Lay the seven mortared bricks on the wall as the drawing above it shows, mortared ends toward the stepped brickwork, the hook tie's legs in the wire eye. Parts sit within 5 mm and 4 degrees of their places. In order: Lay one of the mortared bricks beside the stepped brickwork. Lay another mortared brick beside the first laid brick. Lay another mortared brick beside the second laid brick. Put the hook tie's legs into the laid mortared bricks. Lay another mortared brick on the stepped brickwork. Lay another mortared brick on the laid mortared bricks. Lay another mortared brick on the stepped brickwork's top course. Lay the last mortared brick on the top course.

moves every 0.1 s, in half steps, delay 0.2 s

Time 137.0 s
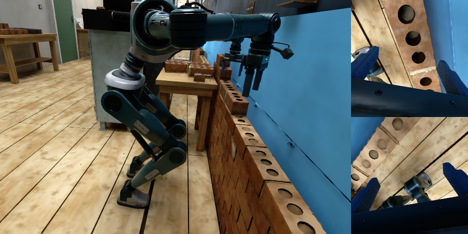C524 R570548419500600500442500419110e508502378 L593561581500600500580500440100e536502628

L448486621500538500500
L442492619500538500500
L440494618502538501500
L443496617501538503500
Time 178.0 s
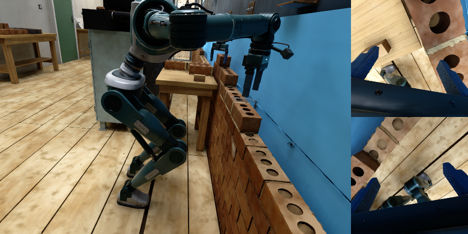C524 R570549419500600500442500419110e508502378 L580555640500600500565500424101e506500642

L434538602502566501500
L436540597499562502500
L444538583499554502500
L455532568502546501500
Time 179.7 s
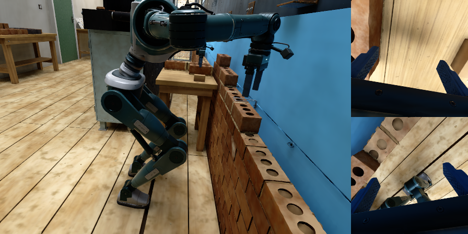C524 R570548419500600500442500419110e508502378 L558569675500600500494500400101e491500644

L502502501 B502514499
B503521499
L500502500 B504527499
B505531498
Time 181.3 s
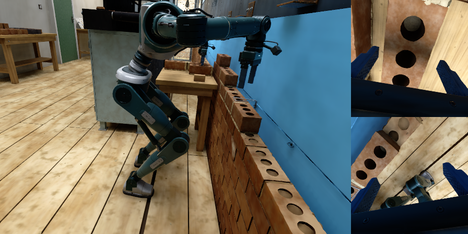C524 R575548446500600500441500419110e512502406 L566569702500600500493500400101e499500672

L497506503
L493512506497498501500
L492514508
L496512505498498499500
L497518501
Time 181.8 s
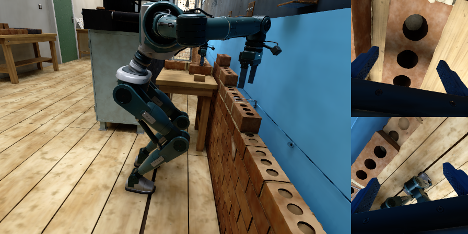C524 R575548446500600500441500419110e512502406 L564571703500600499494499400101e499500672

L497526501
L500534500
L500536500
L500538500
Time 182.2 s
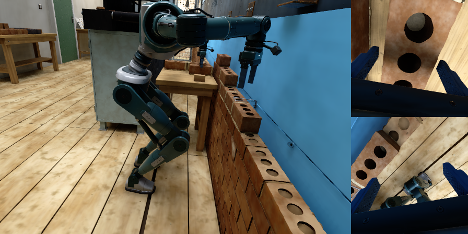C524 R575548446500600500441500419110e512502406 L564576703500600499495499400101e500501672

L500536500
L501530498
L500524500
L499518502
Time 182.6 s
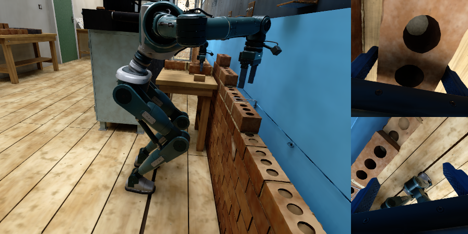C524 R575548446500600500441500419110e512502406 L564584703500600499495499400101e503502671

L500512500
hold
hold
L500500500500500500469
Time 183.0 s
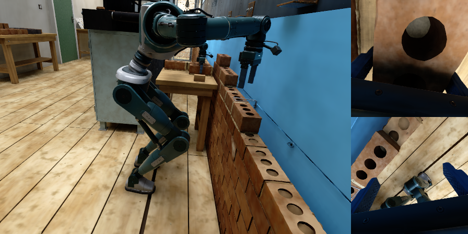C524 R575548446500600500441500419110e512502406 L564587703500600499495499400101e504502671

hold
hold
hold
hold
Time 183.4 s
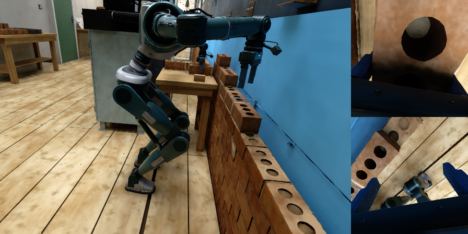C524 R575548446500600500441500419110e512502406 L564587703500600499495499400086e504502671

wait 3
L499498502504500500500
L500494500513500499500
L501486498524500499500
L499482497531500498500
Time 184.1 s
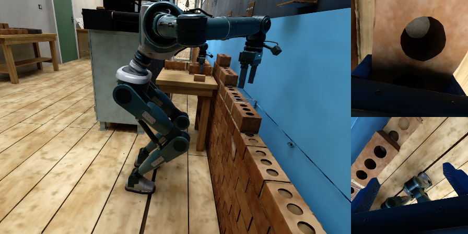C524 R575548446500600500441500419110e512502406 L564586703500600500495500400085e503502671

L500478494533500499500
L499474491536500497500
L499468487533500499500
L497462481529502497500
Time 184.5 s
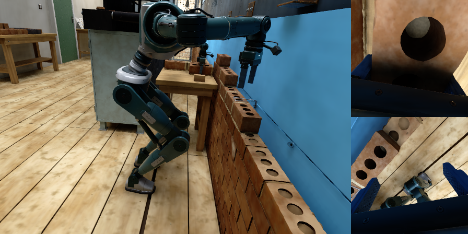C524 R575548446500600500441500419110e512502406 L564584702501598522495522403085e497500672

L495450470528502496500
L491428453523500497500
L489438433513492499500
L488432413505484498500
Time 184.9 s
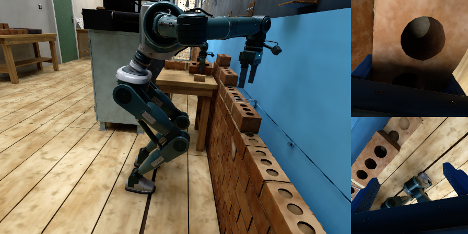C524 R575548446500600500441500419110e512502406 L562579697502590543495543410085e493498672

L489440400500478500500
L491442397503476499500
L491456392502474501500
L491458390502474501500
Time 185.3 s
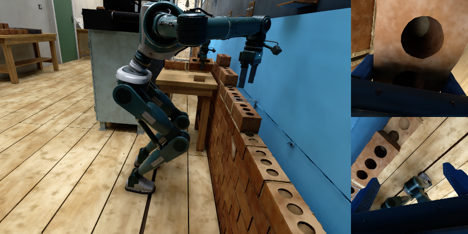C524 R575548446500600500441500419110e512502406 L560568678496589545507546411085e494498672

L492464388500474500500
L493470387501474498500
L494478385500474500500
L494482383502474501500e592516482
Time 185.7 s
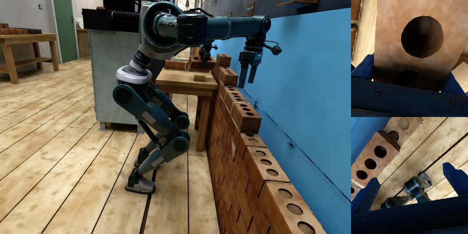C524 R575548446500600500441500419110e512502406 L557562655487589544526546415085e505501671

L495486381501474503500e599512474
L495488381499474502500
L497488382499474502500
L500484381501474503500e605502444
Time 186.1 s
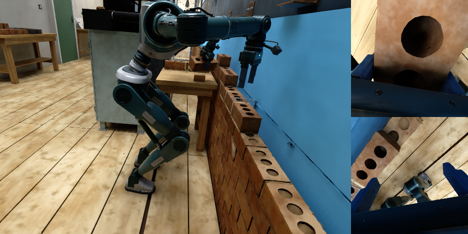C524 R575549446500600500441500419110e512502406 L556561631478589540543546422085e525505666

L503480382501476503500e604478437
L507474384502476501500e598464430
Re502498501 L509470385502474501500e590454423
L511470385499474502500e580444416
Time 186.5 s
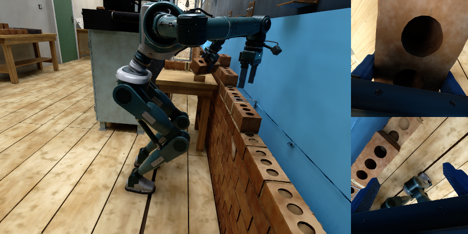C524 R575548446500600500441500419110e512502406 L556560607470589535558546433085e545503653

L510468387499474502500e569458418
L512466388502474501500e560476417
L514464387499474502500e554480412
L516466390499474502500e543484416
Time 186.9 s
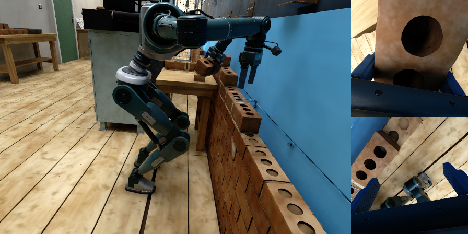C524 R575548446500600500441500419110e512502406 L559556583463589528571546447085e560496636

L515464391498476499500e537488422
L513464395497476497500e530486422
L513468406497478497500e523482429
L511472422497482497500e516486442
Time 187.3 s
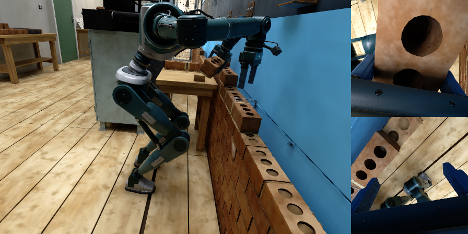C524 R575548446500600500441500419110e512502406 L562552561460589520581545462085e568494620

L507472440496486498500e510486454
L506476455498490499500e507490468
L504480474e504492480
Le501494492
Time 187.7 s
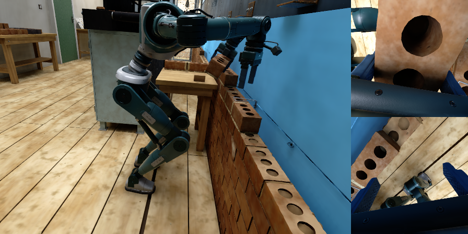C524 R575549446500600500441500419110e512503406 L564549546460591513586542472085e571492610

hold
hold
L501484498
hold
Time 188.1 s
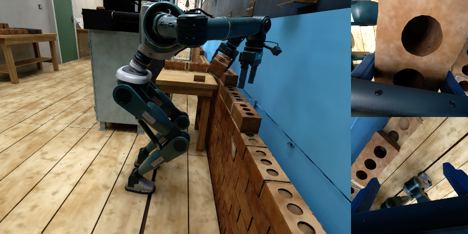C524 R575549446500600500441500419110e512502406 L565549544460591513587542473085e571492610

L498492499499498502500
L492502499498496504500
L488514502498492504500
L492524503498490504500e498516514
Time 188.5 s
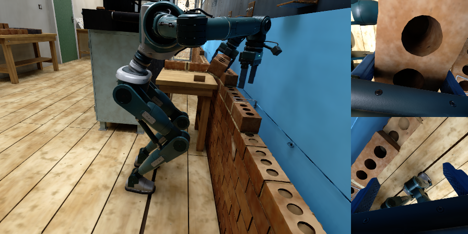C524 R575549446500600500441500419110e512502406 L564550544459591511587542474085e571493610

L505530509499486502500e498518516
L520536515502484501500e496518516
Re500504500 L542536519502482501500e496518516
L558528522501480503500e498516516
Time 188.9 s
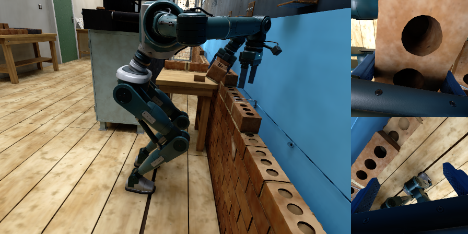C524 R575549446500600500441500419110e512503406 L565559546458590507589543483085e571498614

L563516520500482500500e499506508
Re498504499 L561514515501488498500e501508498
L562510506500494489500e500494494
L569506501500498474500
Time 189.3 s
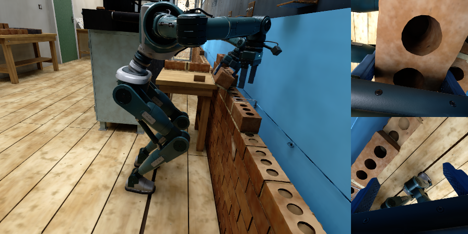C524 R575549446500600500441500419110e512503406 L577567550457590501590543494085e570502615

L574504500499500465500
L571502501498500462500
L558500507497500464500
L537496509498500469500
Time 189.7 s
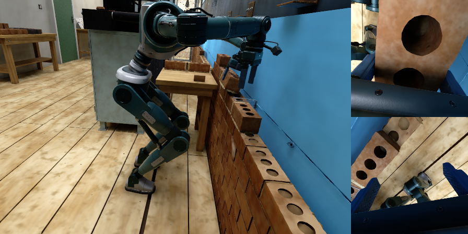C524 R575549446500600500441500419110e512502406 L592572550478598500598522495085e570501615

L518494510498500478500
L504506506498500484500
L500494504498500488500
L498496506500500496500
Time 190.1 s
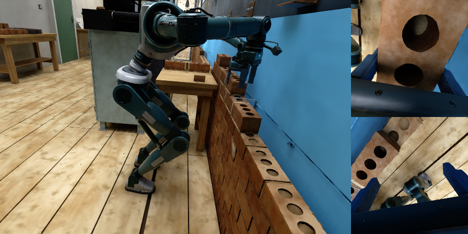C524 R575548446500600500441500419110e512502406 L597574552497600498600503495085e569500618

L498500506
L498506504
L498508504
hold
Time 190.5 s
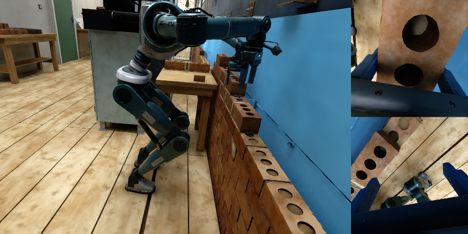C524 R574548446500600500441500419110e512502406 L597574552499600498600501495085e569500619

hold
L498500504500498500509
L501508503500498500516
L501506503
hold
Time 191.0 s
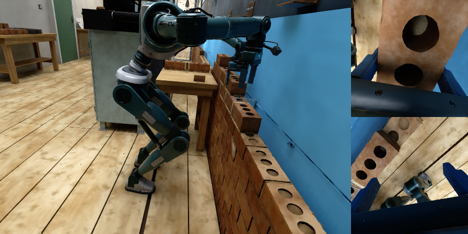C524 R575549446500600500441500419110e512502406 L598574552499600498600501496094e569500619

hold
L497498501
Re502500501 L498476499e500480500
L498450504
L503434523502504501500
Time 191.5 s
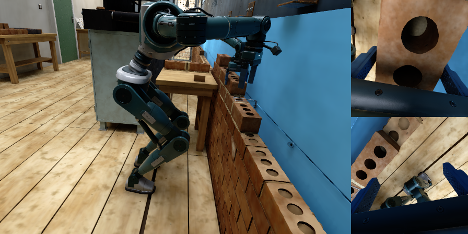C524 R575549446500600500441500419110e512502406 L597574552499600498600501495101e569499619

L506432548502510501500
L510444586500518500500
L510462617500524500500
L499478632502526501500e443490591
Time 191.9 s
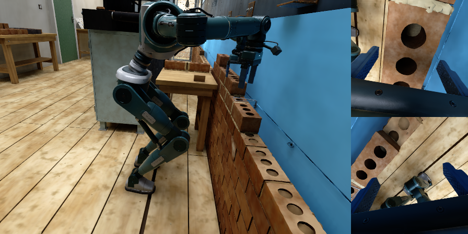C524 R575549446500600500441500419110e512502406 L598560559499600499599501490101e565492628

L487486631502528501500e431494593
L476490631501528503500e425502588
L467494631501528503500e415508584
L459498630502528501500e407514578
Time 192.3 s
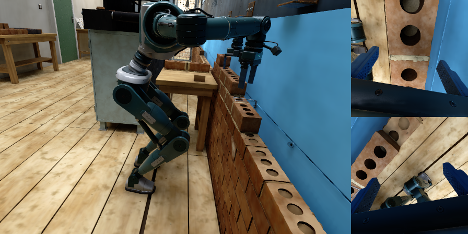C524 R575548446500600501441500419110e512502406 L597556587499600499595500470101e550492649

L453502628502526501500e399514571
L451504625501526503500
L451504625501528503500
L450502626502528501500
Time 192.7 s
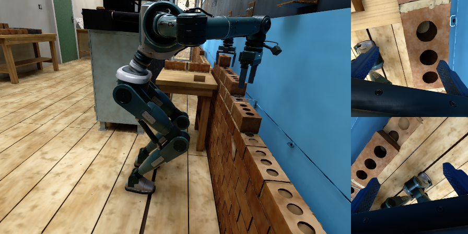C524 R574549446500600500441500419110e512502406 L588556615499600499588500452101e529495664

L448504626502528501500
L449504624502528501500
L449504624501528503500
L450504626501528503500
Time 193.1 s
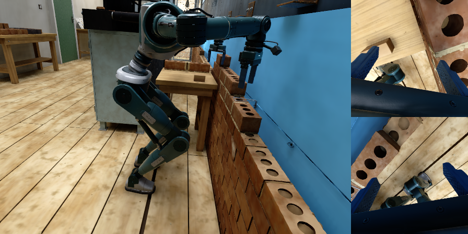C524 R575548446500600500441500419110e512502406 L577556642499600499575500434101e506500671

L451504625500528500500
L449504624500528500500e441516497
L449504624502528501500e454520496
L449504624502528501500
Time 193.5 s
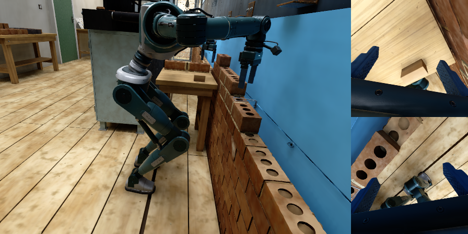C524 R575548446500600500441500419110e512502406 L566557669500600499560500420101e491503672

L449504624502528501500
L449504624502528501500
L449504622500528500500
L446504620500528500500
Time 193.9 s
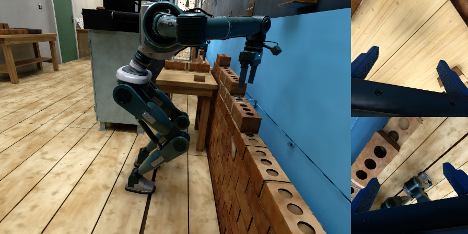C524 R575548446500600500441500419110e512502406 L555558696500600500543500410101e485505671

L438506617502528501500
L427512608502528501500e516502502
L416518597502528501500
L405524582502526501500
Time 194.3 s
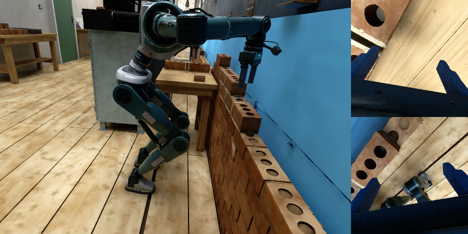C524 R575548446500600500441500419110e512502406 L542559721500600499523499403101e487504671

L400526564502526501500
L406526543502524501500
L418526526500520500500
L436520514500514500500
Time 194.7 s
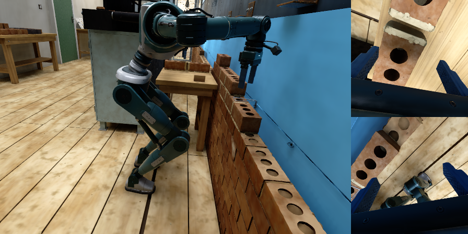C524 R575548446500600500441500419110e512502406 L521565737500600500504500400101e486505671

L454514507502510501500
L475508503
hold
L500500500
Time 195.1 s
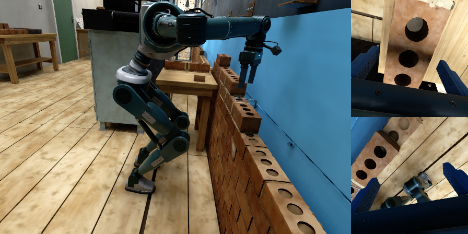C524 R575548446500600500441500419110e512502406 L508569740500600500494500400101e482506670

hold
L500502500
L503510499498500499500
L504522495496500498500
L503534497
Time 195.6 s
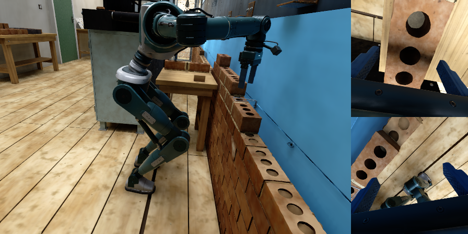C524 R575548446500600500441500419110e512502406 L508569740500600500494500400101e482506670

L500542500
L499546502
L499546502
L501540503
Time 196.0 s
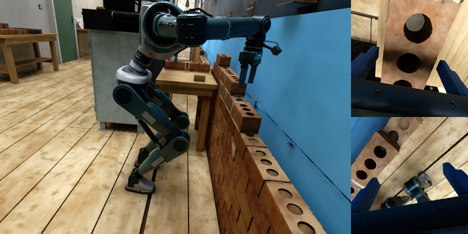C524 R575548446500600500441500419110e512502406 L508577739500600498494499400101e485509671

L499534502503500499500
L499524502e503520499
L498516499e503520499
L500508500e504510500
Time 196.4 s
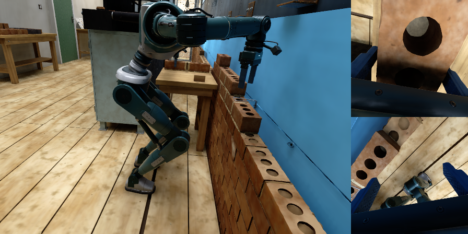C524 R575548446500600500441500419110e512502406 L508586739501600499494499400101e488513670

Le502502501
hold
L502500501500500500469
hold
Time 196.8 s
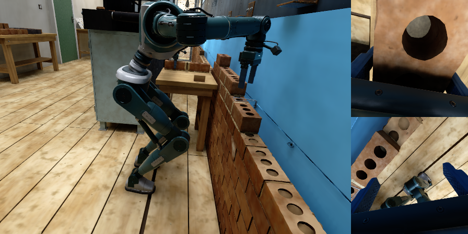C524 R575548446500600500441500419110e512502406 L508588739501600499494499400101e488514670

hold
hold
L499498502
hold
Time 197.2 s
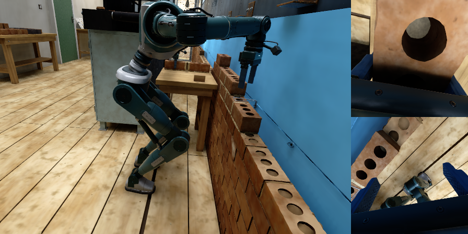C524 R575549446500600500441500419110e512502406 L509588739501600499494499400085e488514670

hold
hold
L497500501506500500500
L497496507513500499500
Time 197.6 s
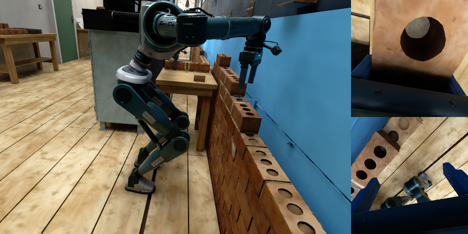C524 R575548446500600500441500419110e512502406 L509588739501600499494499400085e488514670

L495488528522500498500
L492482555531500498500
L494478573538500496500
L497466575540500497500
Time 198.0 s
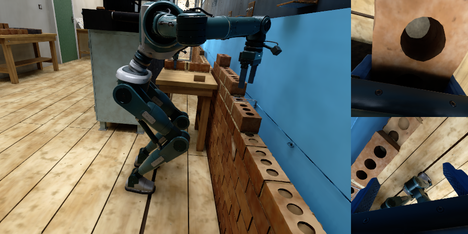C524 R575548446500600500441500419110e512502406 L507586744501599511495511401085e483513670

L499454569538496498500
L504442558530492500500
L512432544527486498500
L522428531526482500500
